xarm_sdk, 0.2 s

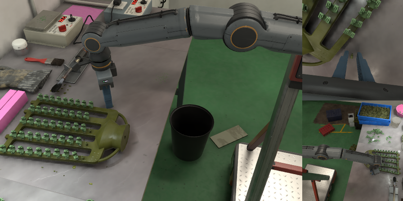R 146 -822 28, -1 3 -100, -85 -52 0, 24. Camera 845 -473 770, -70 -19 -69, -26 97 0
arm.set_servo_cartesian([145.7, -821.7, 27.8, -179.8, 1.7, -58.5])
arm.set_gripper_position(160)

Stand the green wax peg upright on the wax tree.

arm.set_servo_cartesian([147.0, -822.6, 16.6, -179.8, 2.0, -58.7])
arm.set_gripper_position(132)
